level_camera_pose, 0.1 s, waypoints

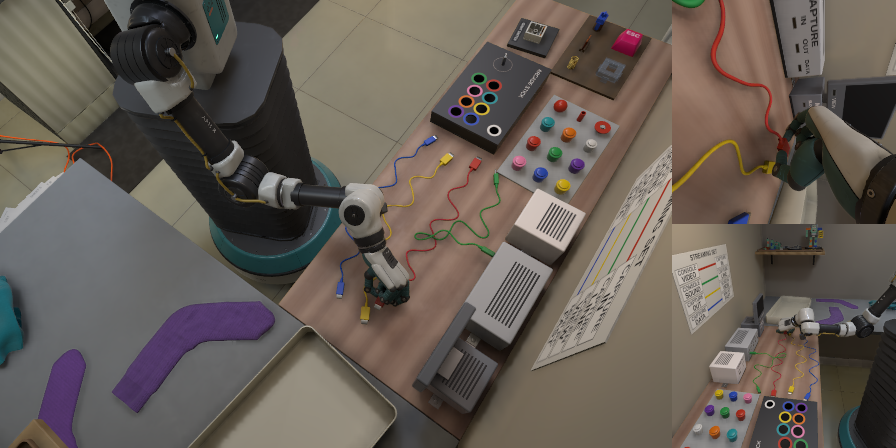R 11 979 256, -31 77 -56, 87 -1 -49, 7, tips 18 31 107, 18 62 108, 7 45 63, -10 41 56, -22 41 51. Base. Camera 1012, -8 91 42, 100 9 0
R503745314469577444587499451007t500500500i500500500m500500500r500500500l500500500 B500500500

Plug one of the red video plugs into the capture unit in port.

R509734317483577439596500472000t500508496i501491496r499502499l500501499
